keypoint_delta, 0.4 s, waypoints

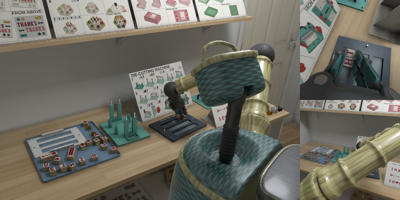R 211 851 1534, 33 84 44, 64 14 -76, 26. Camera 914, 1 45 89, 100 -3 0

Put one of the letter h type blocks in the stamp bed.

R500509503521505475488497513
